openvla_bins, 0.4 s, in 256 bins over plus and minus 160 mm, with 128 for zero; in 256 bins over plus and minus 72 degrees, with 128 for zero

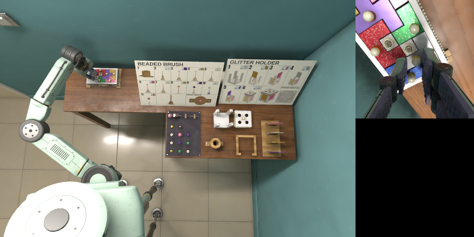R -469 -237 1275, -1 18 98, -52 84 -16, 19. Base. Camera 1296, 1 -18 -98

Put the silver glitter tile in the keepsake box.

121 124 77 145 124 167 55 128 128 128
